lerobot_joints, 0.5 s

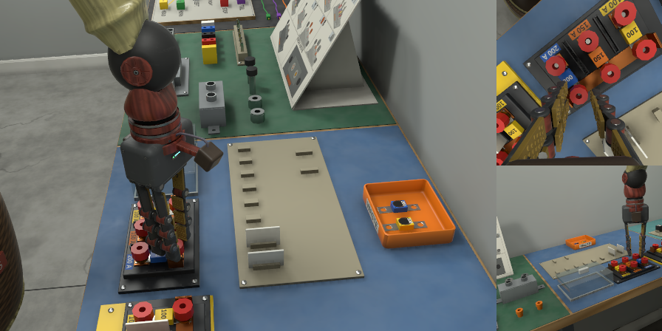R joints -5 10 43 103 0 25 -155, 483 39 59, 0 0 -100, 35 93 0, 31. Torso joints 302. Camera 696 -511 583, -15 81 -57, 99 15 -4
{"j1.pos": -4.8, "j2.pos": 9.5, "j3.pos": 42.8, "j4.pos": 102.9, "j5.pos": 0.2, "j6.pos": 24.6, "j7.pos": -154.7, "grip.pos": 23, "t1.pos": 301.7}

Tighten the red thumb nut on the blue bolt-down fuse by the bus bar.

{"j1.pos": -4.8, "j2.pos": 9.5, "j3.pos": 42.8, "j4.pos": 102.9, "j5.pos": 0.2, "j6.pos": 24.6, "j7.pos": -154.6, "grip.pos": 10, "t1.pos": 301.7}
